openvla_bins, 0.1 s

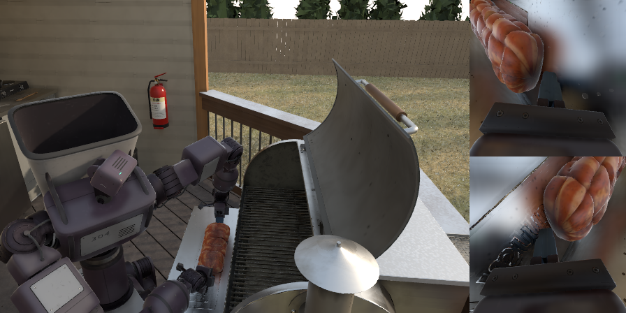R -106 500 1388, 30 27 92, 26 -95 19, 0. L -78 350 1708, 0 91 -41, -1 41 91, 0. Camera 1728, 1 -90 -43

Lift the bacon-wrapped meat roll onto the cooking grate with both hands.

128 126 132 128 128 128 1 128 130 125 128 128 128 1
